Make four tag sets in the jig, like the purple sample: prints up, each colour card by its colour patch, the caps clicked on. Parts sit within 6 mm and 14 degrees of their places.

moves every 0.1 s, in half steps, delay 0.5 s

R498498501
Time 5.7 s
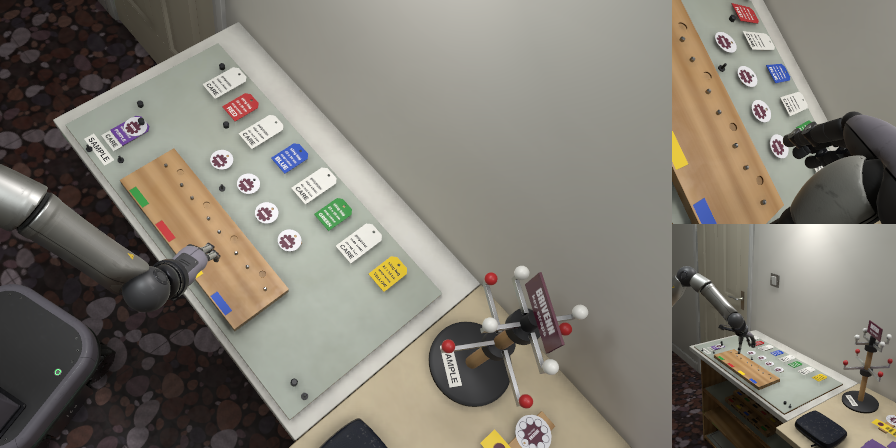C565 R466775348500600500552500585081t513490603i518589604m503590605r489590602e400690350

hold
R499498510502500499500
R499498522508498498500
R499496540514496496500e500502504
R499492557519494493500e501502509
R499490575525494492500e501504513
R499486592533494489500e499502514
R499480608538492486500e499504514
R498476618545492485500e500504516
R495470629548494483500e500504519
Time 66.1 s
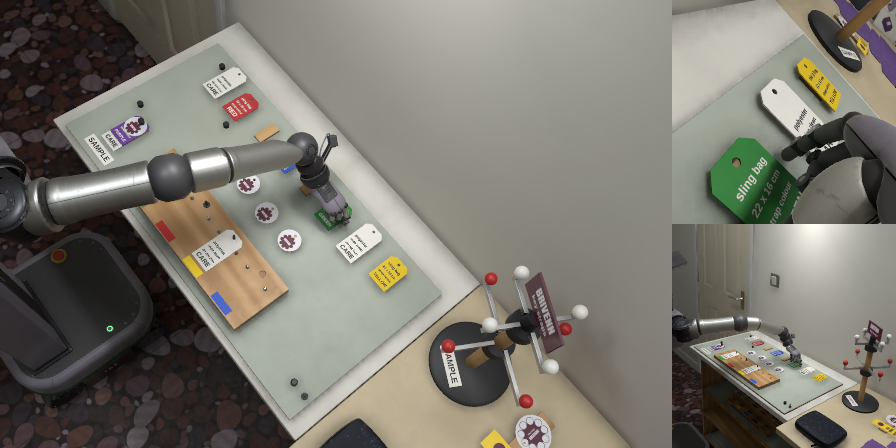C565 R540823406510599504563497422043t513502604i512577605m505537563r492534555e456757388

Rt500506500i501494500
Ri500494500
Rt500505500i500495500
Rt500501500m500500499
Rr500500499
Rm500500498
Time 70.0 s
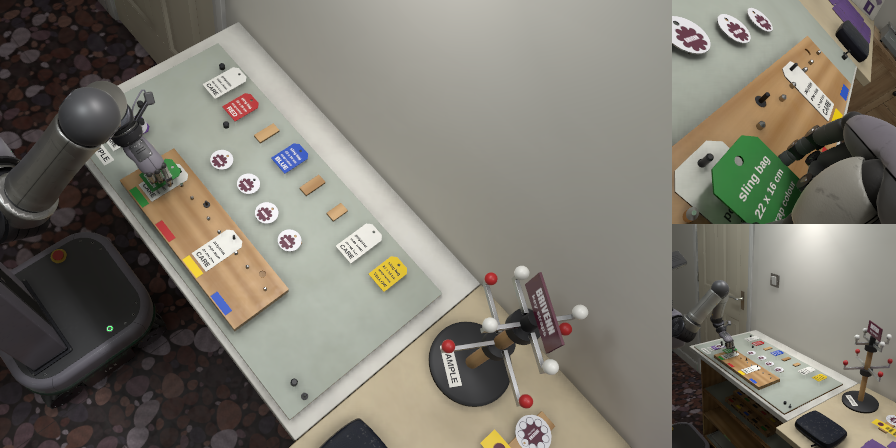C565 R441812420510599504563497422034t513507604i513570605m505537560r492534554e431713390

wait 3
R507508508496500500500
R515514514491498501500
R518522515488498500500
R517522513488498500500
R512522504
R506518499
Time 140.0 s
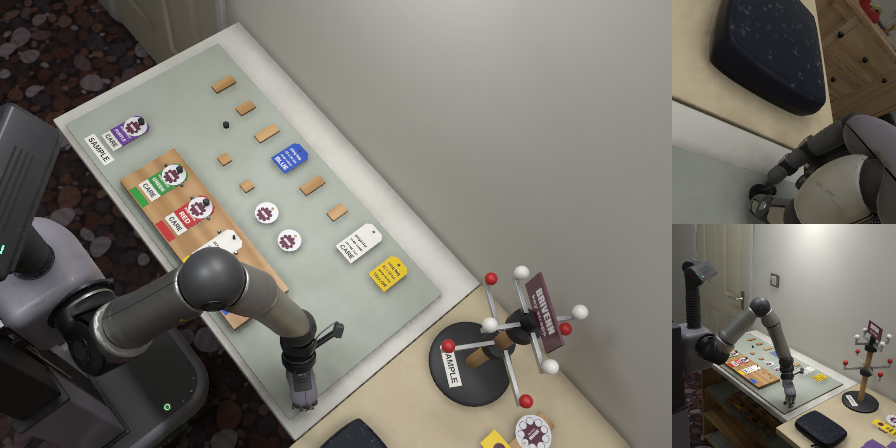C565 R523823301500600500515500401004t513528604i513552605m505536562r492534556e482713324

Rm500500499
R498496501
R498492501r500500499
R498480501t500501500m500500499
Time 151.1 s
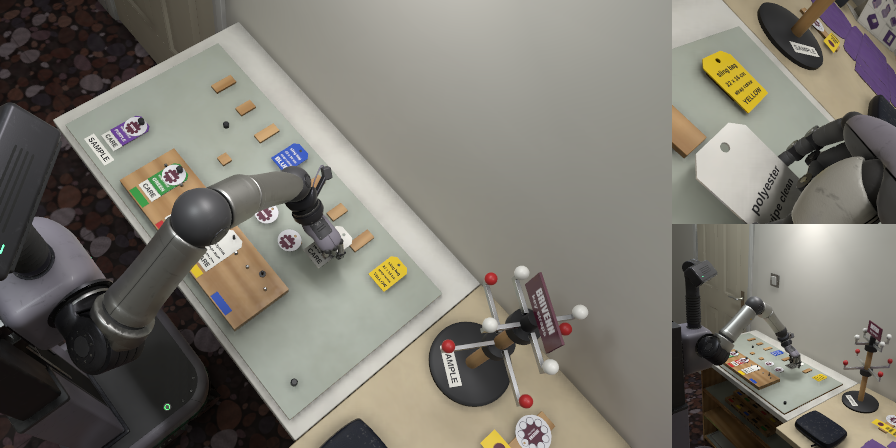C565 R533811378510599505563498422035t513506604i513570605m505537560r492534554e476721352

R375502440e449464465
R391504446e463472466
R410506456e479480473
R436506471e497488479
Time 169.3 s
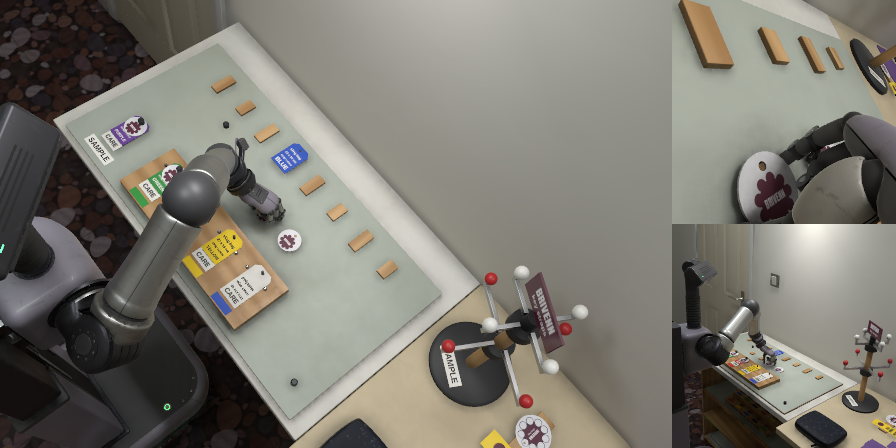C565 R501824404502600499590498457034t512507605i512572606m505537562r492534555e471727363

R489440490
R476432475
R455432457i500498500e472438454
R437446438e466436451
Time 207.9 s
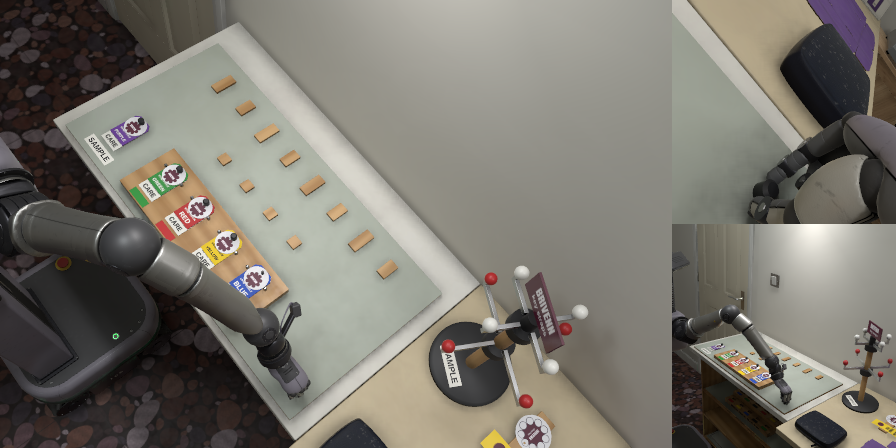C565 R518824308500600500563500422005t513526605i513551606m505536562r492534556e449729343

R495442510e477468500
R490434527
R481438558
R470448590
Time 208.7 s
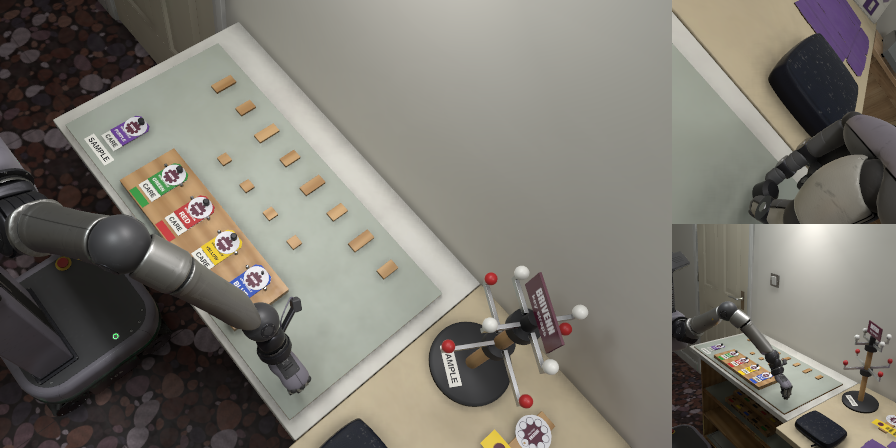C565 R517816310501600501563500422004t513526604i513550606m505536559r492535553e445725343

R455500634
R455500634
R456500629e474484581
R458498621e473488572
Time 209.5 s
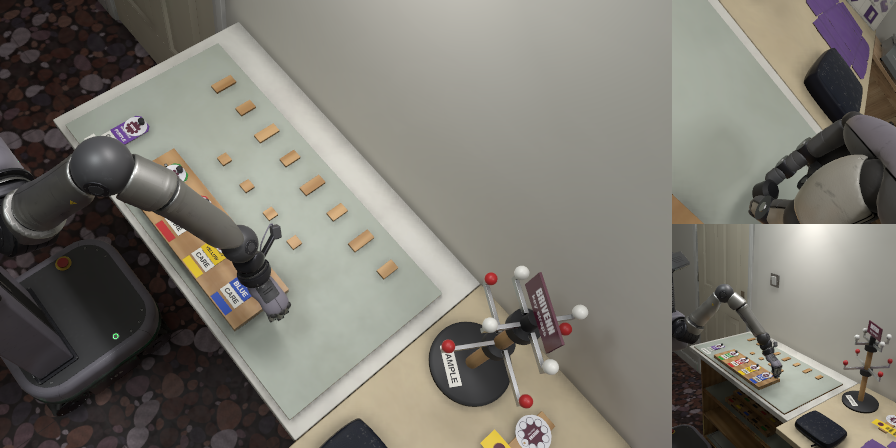C565 R506810346501600500563500422004t513526604i513550606m505536559r492535553e438711369

R495498510
hold
hold
Rt501503499
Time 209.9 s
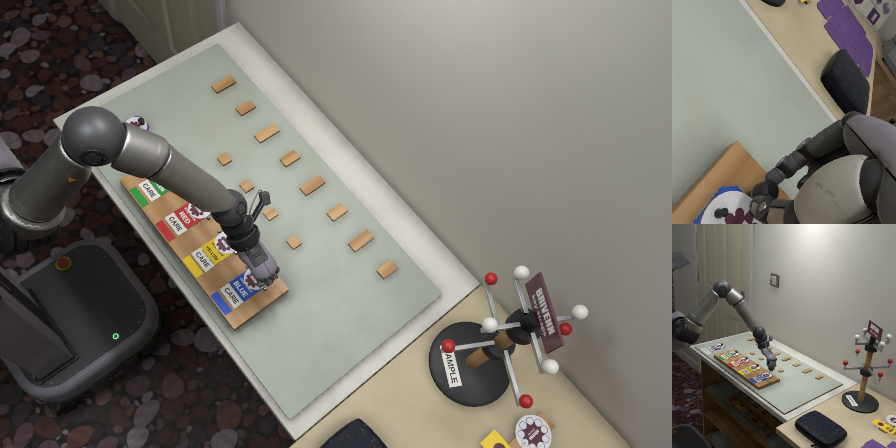C565 R500809363501600500563500422004t513526604i513550606m505536559r492535553e434710380

R498500501
R498514501
R500528500
R501532497
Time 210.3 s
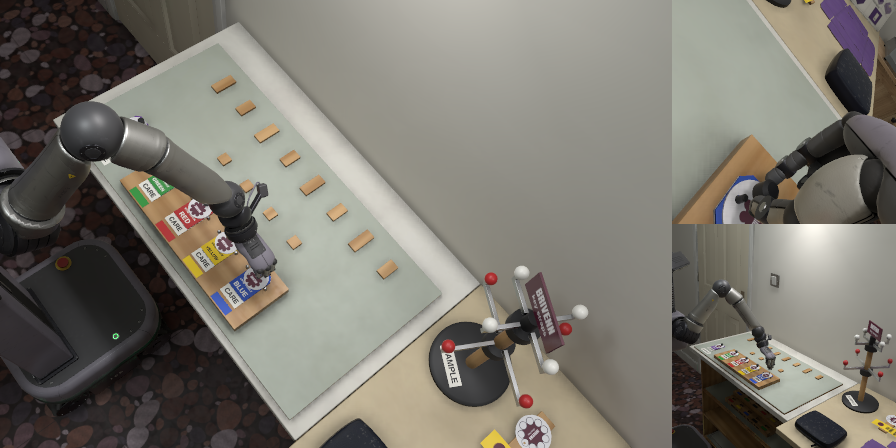C565 R499810366500600500563500422004t513526604i513550606m505536559r492535553e433710381

R500526496
R500518496
R498514497
R497512499
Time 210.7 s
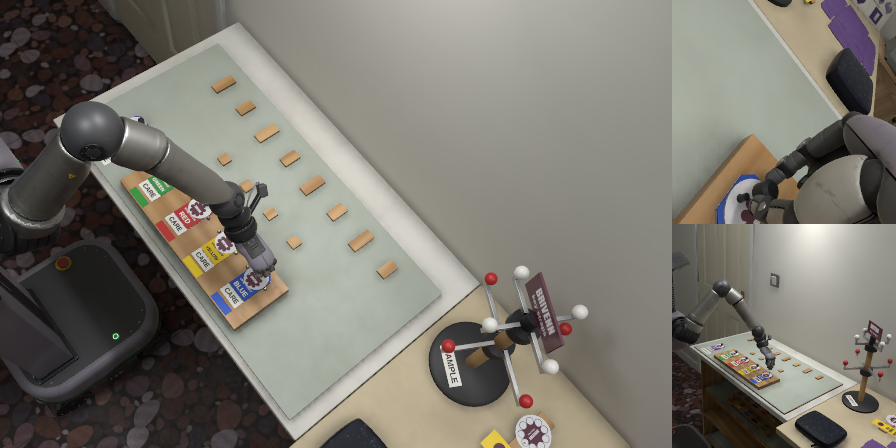C565 R499811366500600501563500422004t513526604i513550606m505536559r492535553e434710382

R498510501
R498506501
hold
hold
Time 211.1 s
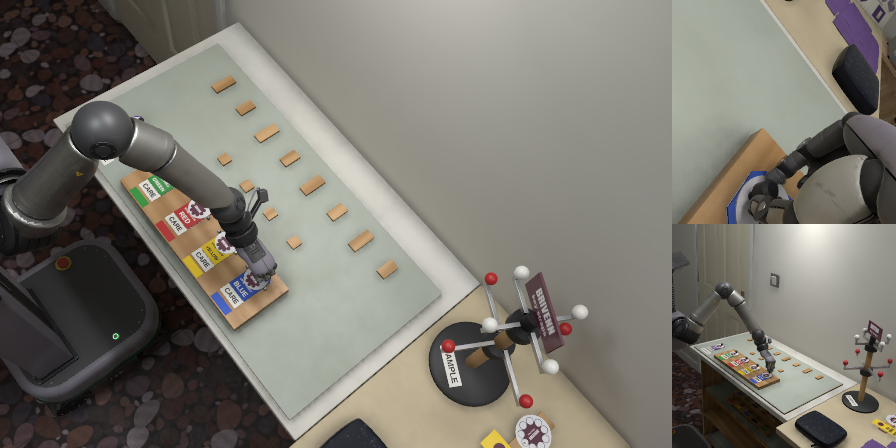C565 R500815365500600500563500422004t513526604i513550606m505536559r492535553e436713384

hold
Rt500501500i500498500
R498496501t500501500i500499500
Rt500498500i500501500
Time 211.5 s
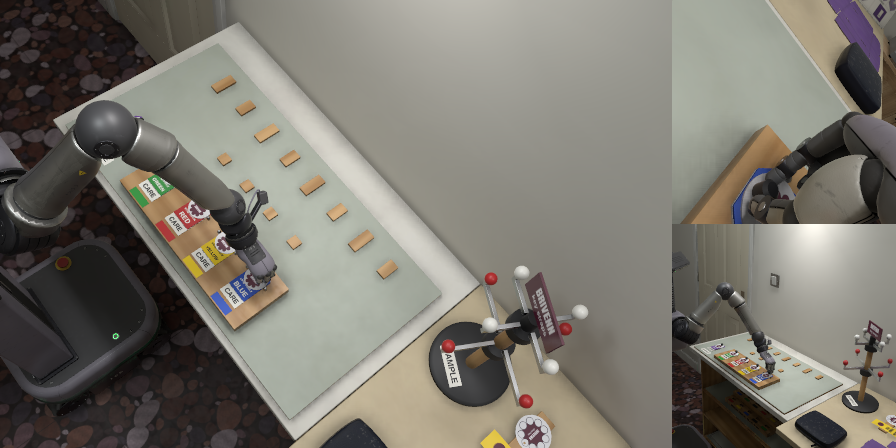C565 R500817365500600500563500422004t513526604i513550606m505536559r492535553e437714385

R498494501t500497500i500503500
R498490501t500496500i500504500
R498482501t500494500i499508500m500500501r500500501
R498474501t500497500m500500502r500500502
R496468500497500499500t500499500r500499502
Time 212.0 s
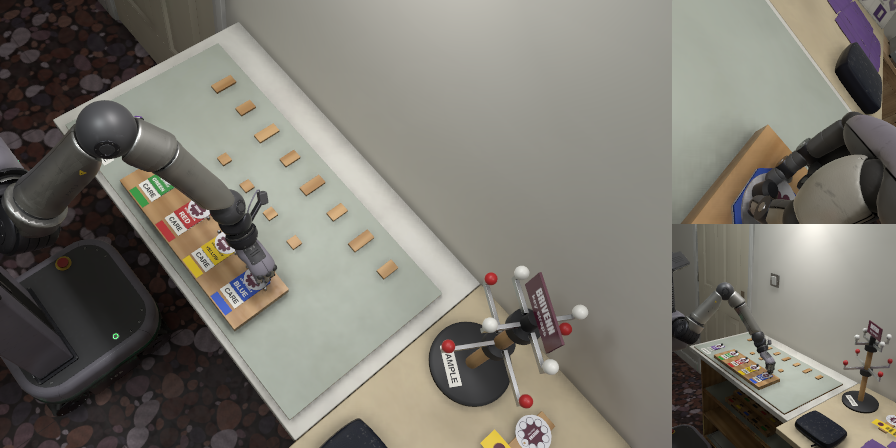C565 R500817365500600500563500422005t513526604i513550606m505536559r492535553e437714385

R496464500491500489500m500500502e470488532
R494460501487500478500i500500499e455500581
R491458505481500469500r500500501
R487462510480500467500m500500501
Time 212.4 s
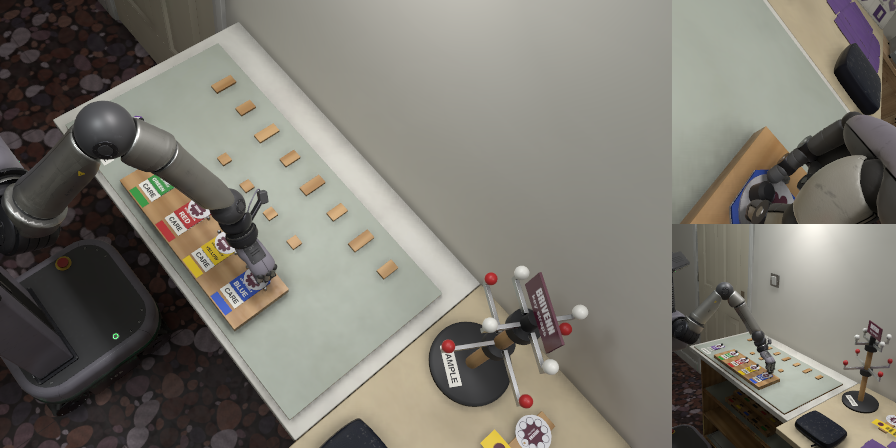C565 R500816365500600500563500422011t513522604i513554606m505536559r492535553e437713384

R489472509485500474500
hold
hold
hold
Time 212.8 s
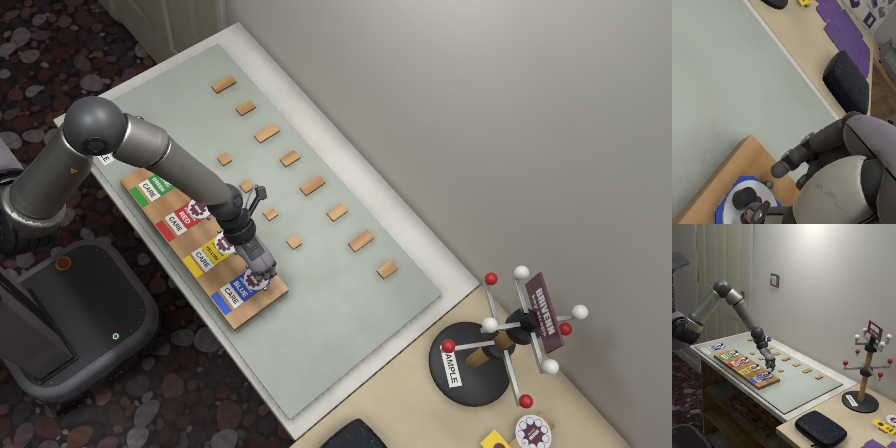C565 R500811365505600497563495422014t513520604i513558606m505536562r492534555e433711387

hold
hold
Ri500501500
Rt512505500i500507501m500500502r500500501
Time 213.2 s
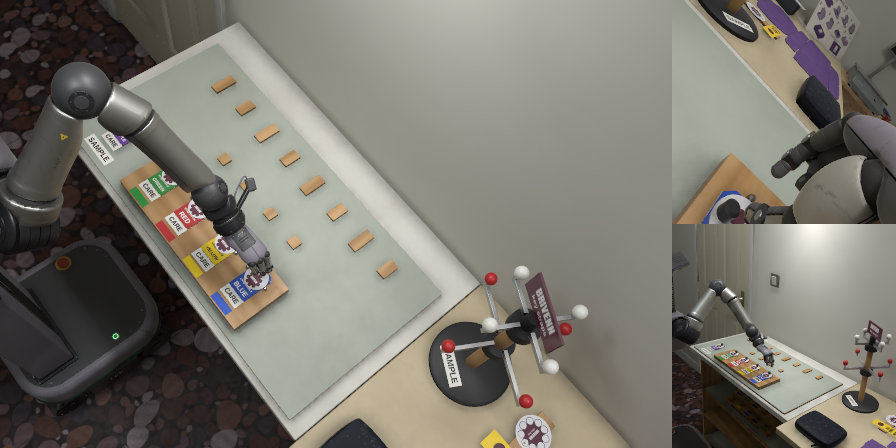C565 R499806366519597489561479424014t513521604i513558605m505536562r492534556e425715404

Rt532520494i500528498m498510527r500500515
Rt542537481i503549487m496546543r498519539
Rt532549468i507550479m498584526r495562540
Rt505552462i508534480m500584498r494585513
Rt491536472i507516487r496571490
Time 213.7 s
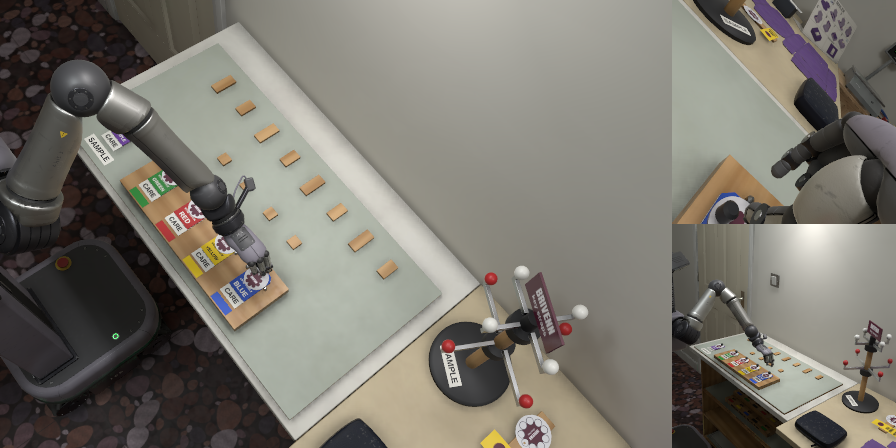C565 R499806366520597488561478424014t513521604i513558605m505536563r492534556e424716405

Rt491517487i504504497m501512492r499529488
Rt496501500i499494507m500494504r500505496
Rt497488508i493467521m499462517r500483510
Rt490476511i492440522m500427500r503442508
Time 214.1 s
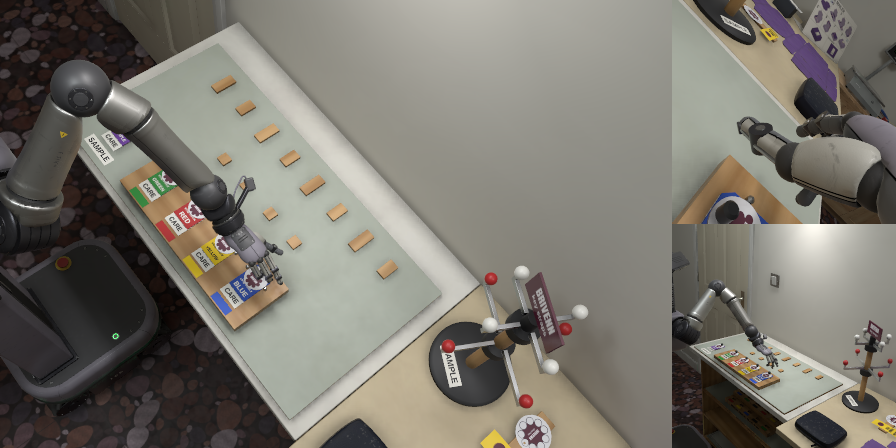C565 R499806366520597488561478424029t559560583i517608592m502594606r488566601e424716405

Rt480466507i495434513m502423470r505422480
Rt473464498i499455502m503448461r505437460
Rt479473495m502482471r503472460
Rt488484495
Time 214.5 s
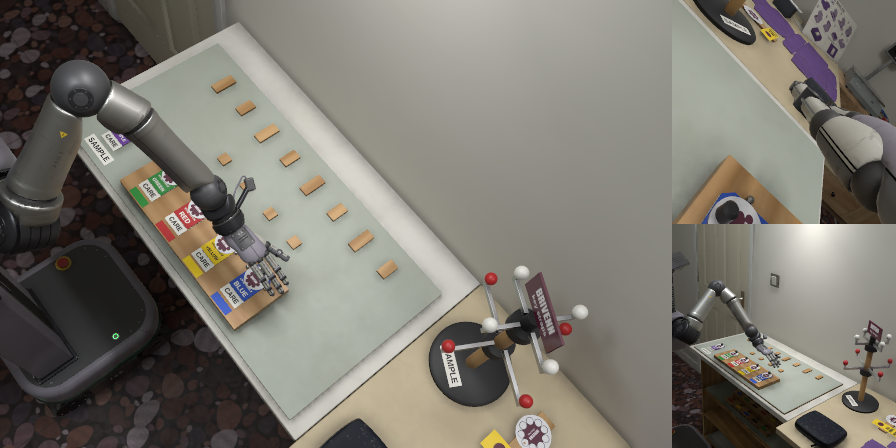C565 R499806366520597488561478424020t550584564i521614588m503620594r486614589e424715405

Rt494493497i500497499m500499495r501500493
R498500501t497496498i500496499m500500496r500500497
R498508501
R498520501i501496499m500500498
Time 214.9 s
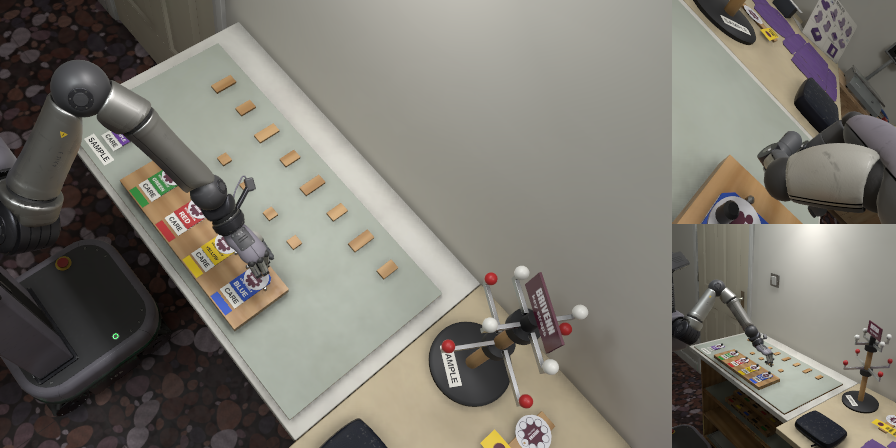C565 R499806366520597488561478424000t528549572i514547606m505538571r491535568e424715405

R498526501i500498499
R498526501i500499500
R498518501
Ri500499500
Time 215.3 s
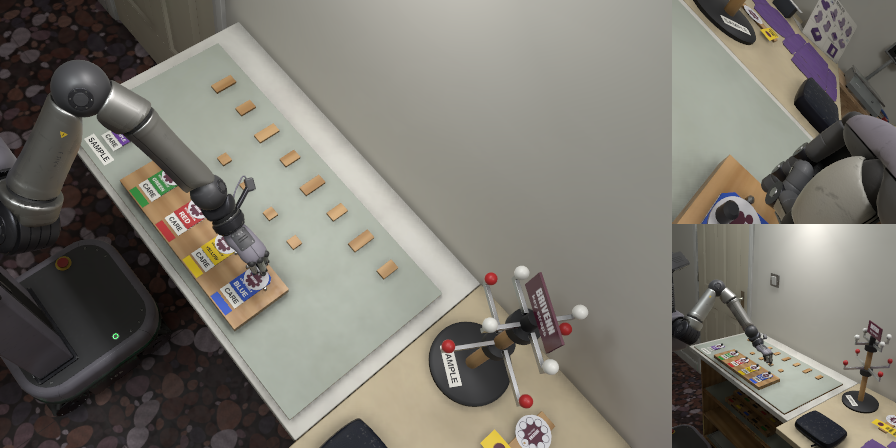C565 R499806366520597488561478424000t519538568i514543605m505537564r492534556e424716405

Ri500499500
hold
hold
R496510500
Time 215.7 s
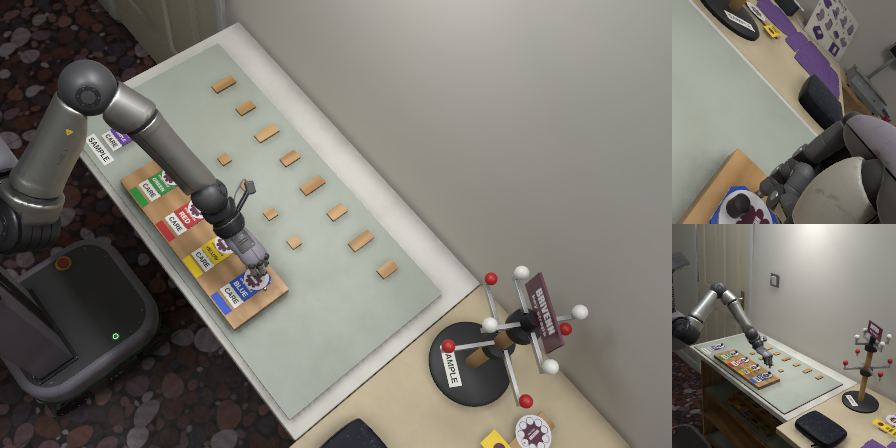C565 R499810366520597488561478424000t518537567i514541605m505537562r491534556e426719408

R494522501
R494524501e509522515
R497520502e510516508
R498516501e511510503
R498518501e509514504
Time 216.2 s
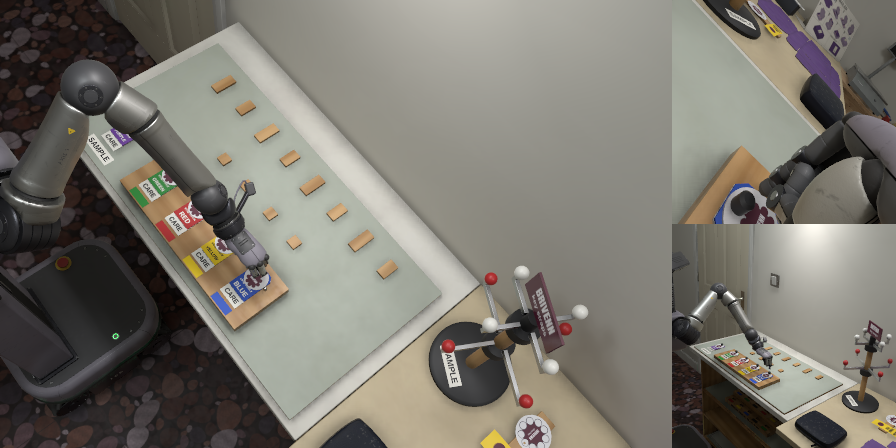C565 R499810366520597488561478424000t518537567i515539604m505537562r491534556e426720409

R498520501e510516505
R497524502e511518507
R498528501i500502501e513518506
R498532501e513520506
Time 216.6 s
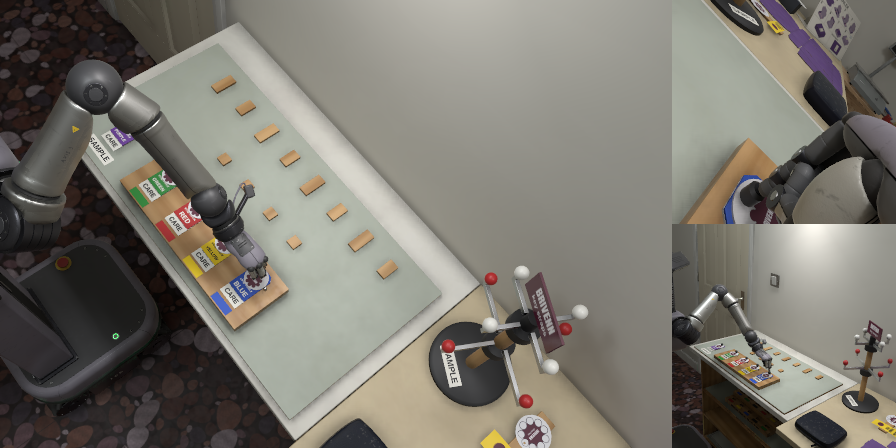C565 R498814366520597488561478424000t518537567i515539604m505537562r491534556e427723411

R500534500e514516501
hold
R501534502i499502501
hold
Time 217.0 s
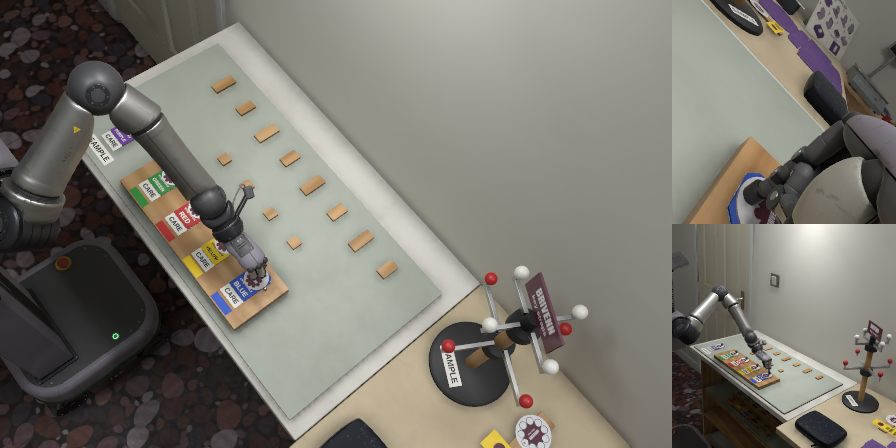C565 R498815366521597488561477424000t518537567i515539604m505537562r491534556e428724412

hold
R500532500
R500522500
R500512500
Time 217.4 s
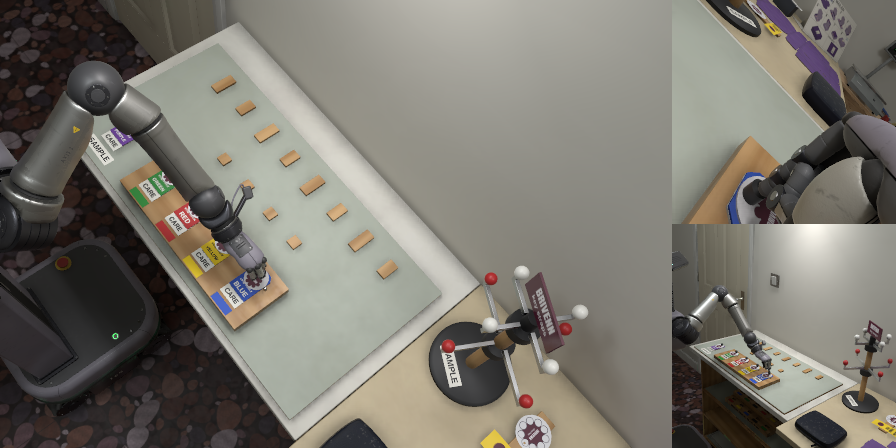C565 R498815366523597487560476424000t518537567i515539604m505537562r491534556e429725411

R500502500
R498492501i499503501
R491480512i499504501
R479472527
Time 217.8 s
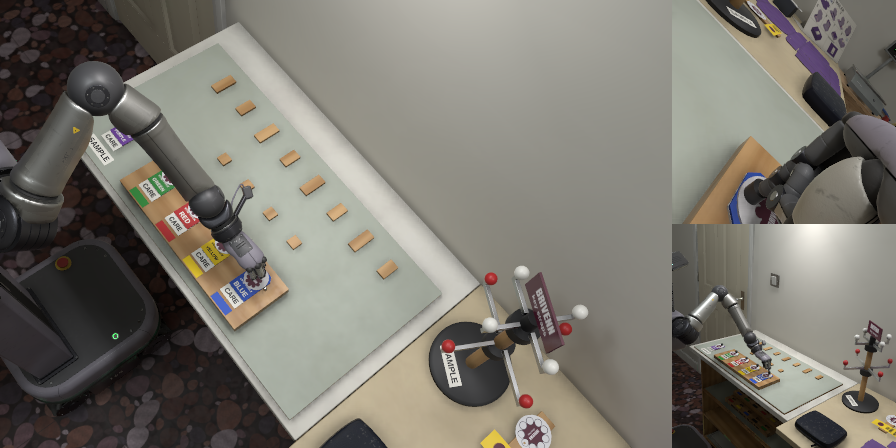C565 R498815366523597487560476424000t518537567i515540604m505537562r491534556e429725411

R458470551i500501500e462452479
R439480574i500499500e460450473
R429488584e463456473
R432494585i500501500e465466481
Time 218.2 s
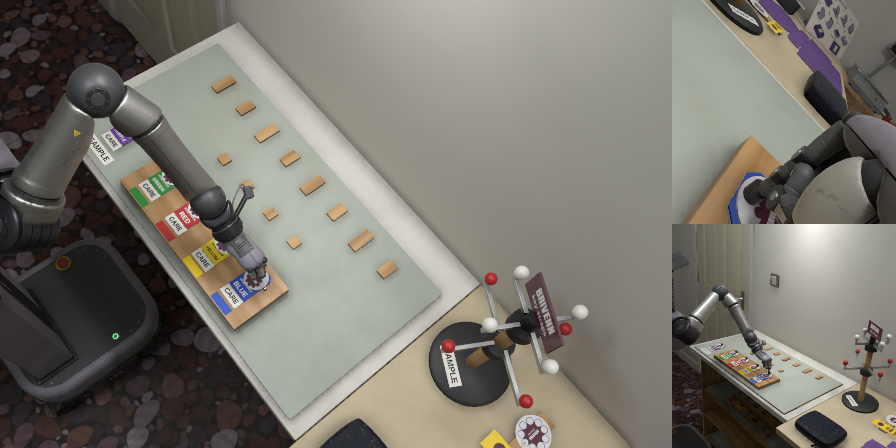C565 R498815366521597488561477424000t518537567i515540604m505537562r491534556e429722409

R443498572e475476485
R454498556e487484482
R470500536e497488483
Re500492488
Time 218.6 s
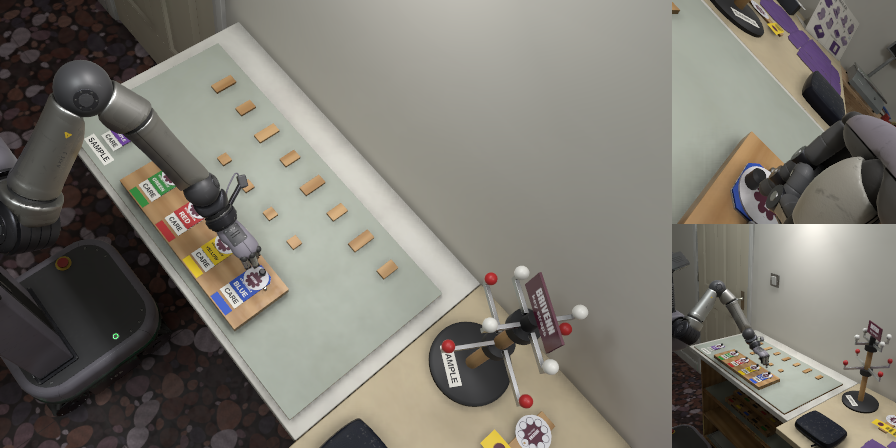C565 R493811372520597488561478424000t518537567i515539604m505537562r491534556e424715405

hold
hold
R498498501
hold
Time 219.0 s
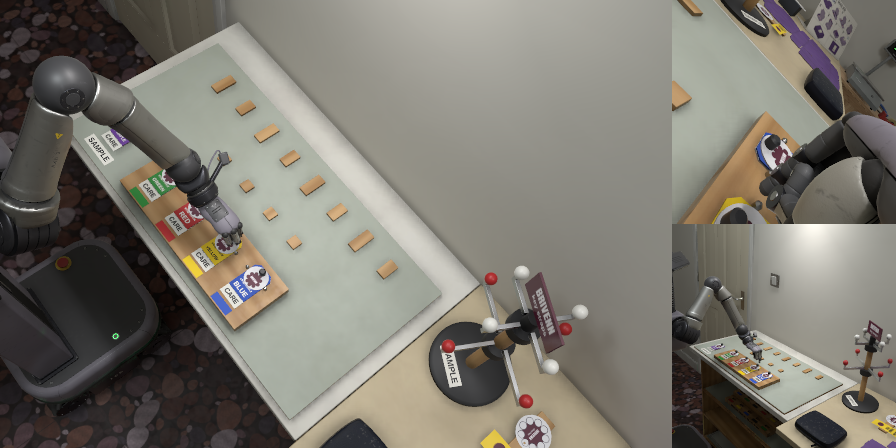C565 R484811384520597488561478424000t518537567i515540604m505537562r491534556e419711402

R497500499
R497510499
R496520500
R496524500
R498520501
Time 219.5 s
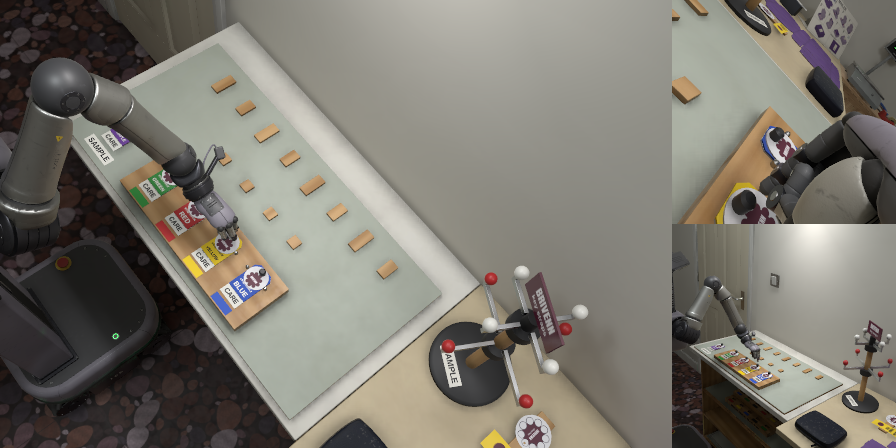C565 R482811386520597488561478424000t518537567i515540604m505537562r491534556e419710401

R498518501
R498518501
R498520501i499503501
R498526501e517514506
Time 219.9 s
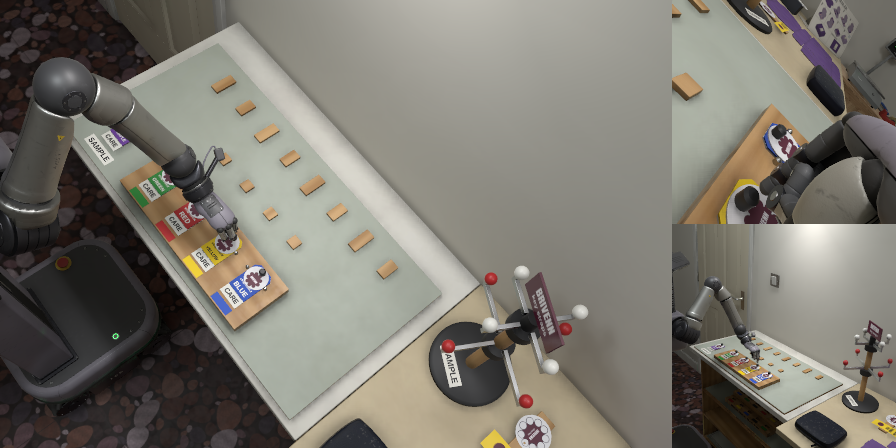C565 R482812386520597488561478424000t518537567i515540604m505537562r491534556e420711402

R498530501e523514500
R498532501e528514497
R500534500
Ri500502501
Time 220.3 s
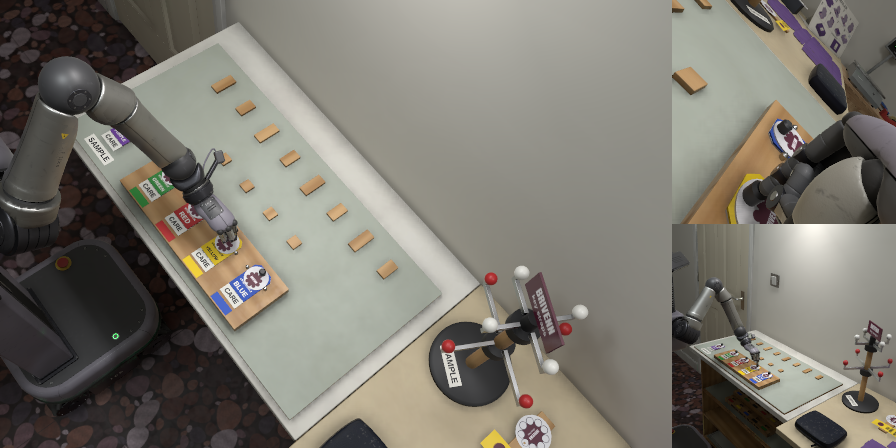C565 R482814386521597488561477424000t518537567i515540604m505537562r491534556e421713404

hold
R500536500i500501500
Ri500499499
R500534500
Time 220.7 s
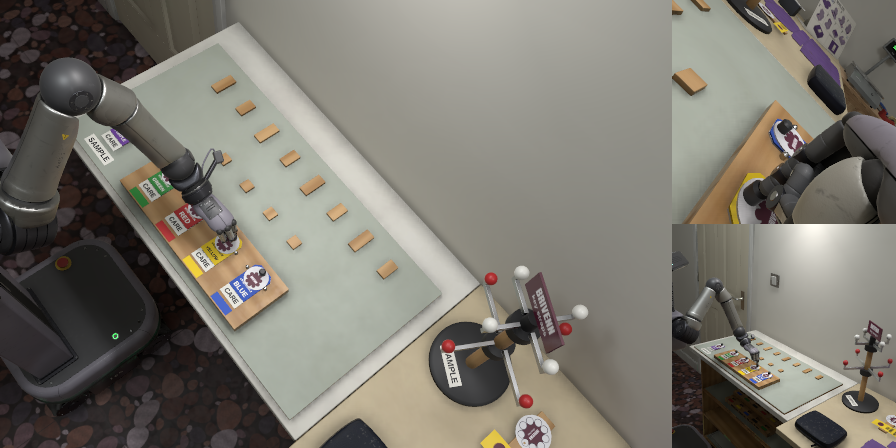C565 R482815386522597488560476424000t518537567i514541604m505537562r491534556e422713403

R500524500i500498499
R498514501i500500501
R498502501i500499500
R498492504
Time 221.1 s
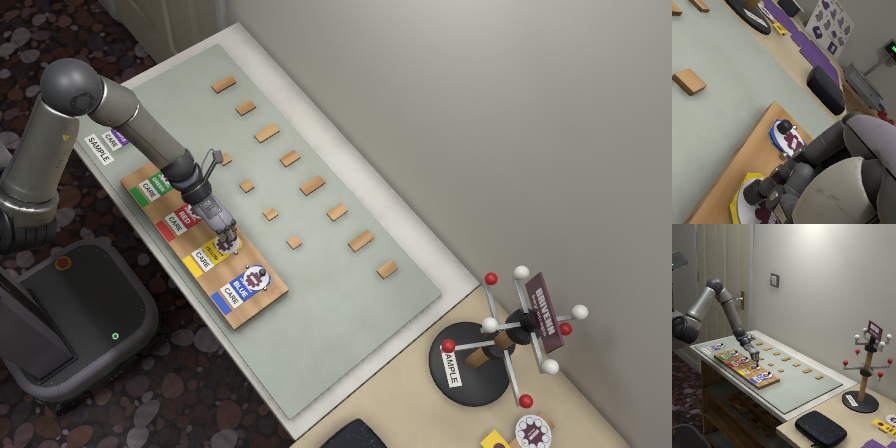C565 R482815386523597487560476424000t518537567i515540605m505537562r491534556e423713403

R489482513i500498499
R477472528
R456472552i500499500
R439480574
